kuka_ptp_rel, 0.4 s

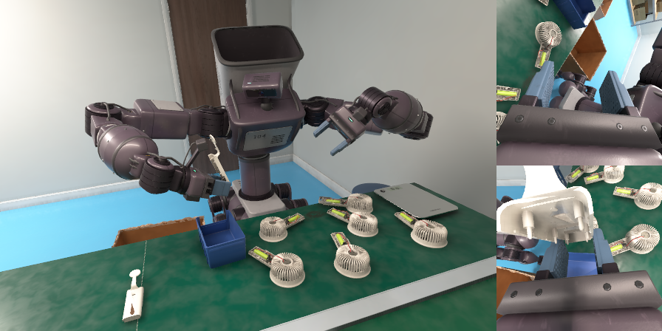R joints 130 101 -101 107 -12 66 80, 650 -271 212, -21 88 -42, 97 24 2, 36. L joints 101 69 -37 118 -63 62 25, 636 49 283, -11 -81 -58, -67 -37 64, 64. Torso joints 64. Camera 1324 -365 522, -90 23 -36, 27 96 -7

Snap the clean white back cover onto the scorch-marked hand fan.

R: PTP_REL {A1 -0.73, A2 -10.98, A3 -1.93, A4 6.82, A5 17.95, A6 -2.48, A7 13.57}
R: GRIP(33.3)
L: PTP_REL {A1 4.42, A2 -3.15, A3 -4.07, A4 -0.08, A5 -5.20, A6 -3.22, A7 13.62}
